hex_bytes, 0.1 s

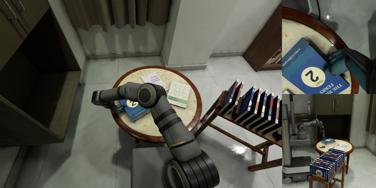R -104 730 442, 75 45 49, -38 89 -24, 9, tips 14 30 104, 21 52 106, 7 52 107. Base. Camera 1234, 0 80 60, 100 0 0

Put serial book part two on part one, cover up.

80180D7F3800800800DAB8007F38027FF81E80280481E802800800800
